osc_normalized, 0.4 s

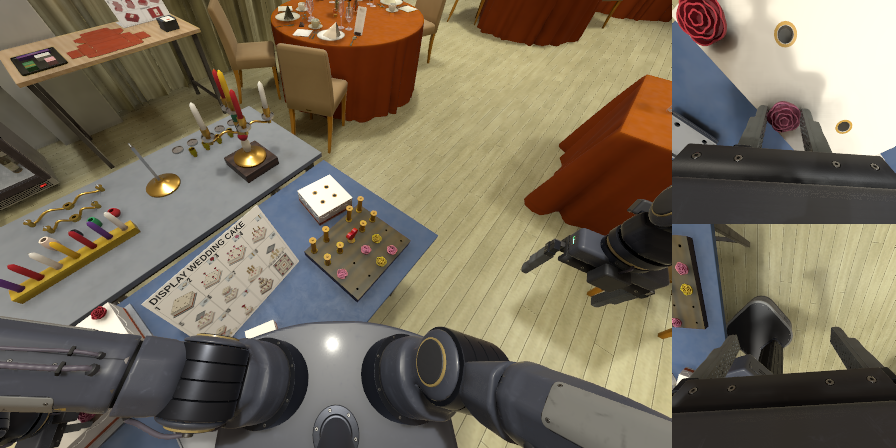R 197 -436 381, 0 0 -100, -57 -82 0, 110. L 10 602 80, 0 0 -100, 99 12 0, 38. Base. Head -1 56. Camera 41 -1 829, 56 -2 -83, -3 -100 0

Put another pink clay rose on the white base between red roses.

[0.000, 0.000, 0.000, 0.000, 0.000, 0.000, -1.00, 0.001, 0.002, 0.030, 0.000, 0.000, 0.000, 0.11, 0.000, 0.000, 0.000, 0.000, 0.000]
